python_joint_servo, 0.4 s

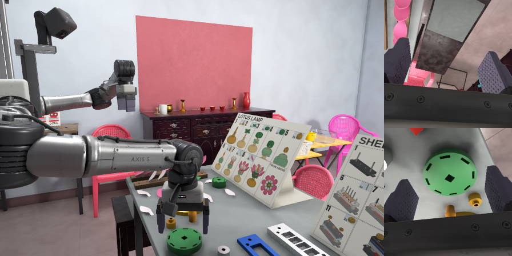R joints 89 95 -100 98 89 -79 -50, 358 -626 843, 0 0 -100, -80 60 0, 94. L joints 92 10 -65 98 96 -115 89, 448 -18 1077, 0 0 -100, 0 100 0, 94. Torso joints 223. Base. Camera 66 -1084 1178, 56 81 -17, 82 -57 0
right.servo_j([1.553, 1.662, -1.738, 1.708, 1.546, -1.386, -0.874])
right.gripper.move(0.094)
left.servo_j([1.606, 0.182, -1.127, 1.706, 1.674, -2.011, 1.555])
left.gripper.move(0.094)
torso.move(0.223)
base.move(0.000, 0.000, 0.000)

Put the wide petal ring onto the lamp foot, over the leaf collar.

right.servo_j([1.506, 1.617, -1.773, 1.705, 1.536, -1.305, -0.829])
